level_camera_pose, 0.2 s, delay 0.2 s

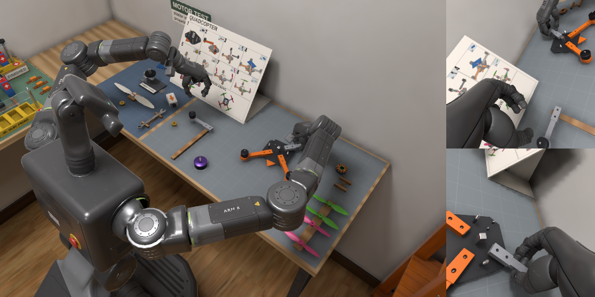R 275 905 792, 6 100 4, -22 -3 97, 10, tips 15 35 124, 24 59 125, 7 59 125, -10 43 55, -22 42 51. L -96 769 922, 0 100 0, -97 0 -23, 32, tips 15 -23 125, 24 -70 125, 6 -70 126, -10 -41 66, -22 -39 60. Base. Camera 935, 0 76 65, 100 0 0
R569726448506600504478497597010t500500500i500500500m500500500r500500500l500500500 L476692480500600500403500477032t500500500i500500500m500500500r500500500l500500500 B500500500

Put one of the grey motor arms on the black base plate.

R569727448504600505478496598000t500508497i499497499m499495498l501499501 Lt500499499m499500499
